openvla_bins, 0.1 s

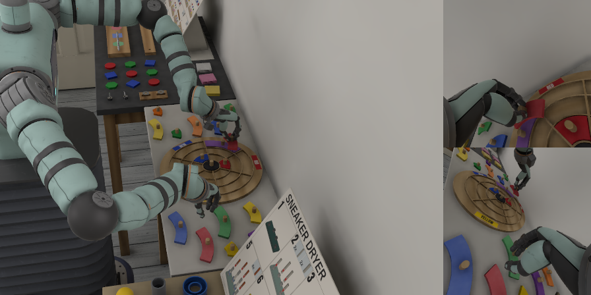R -40 164 1406, -3 79 61, 63 -46 62, 18, tips 12 24 105, 20 55 106, 6 55 105. L 30 -32 1656, 12 77 63, -86 40 -33, 5, tips 13 -30 104, 20 -47 105, 5 -47 105. Base. Camera 1051, 3 -79 -61

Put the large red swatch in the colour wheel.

129 138 119 127 139 136 57 128 128 128 128 128 128 128 128 128 130 139 121 128 129 127 0 128 128 128 128 128 128 128 128 128 128 128 128
